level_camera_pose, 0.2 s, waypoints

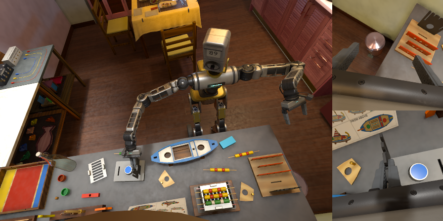R -367 1065 245, 1 70 -72, -100 0 -1, 5. L 615 941 458, 30 73 -61, -90 0 -44, 110. Base. Camera 1226, -13 85 52, 99 15 0
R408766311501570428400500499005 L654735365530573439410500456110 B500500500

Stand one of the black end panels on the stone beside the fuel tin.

R408766311501570428400500499001
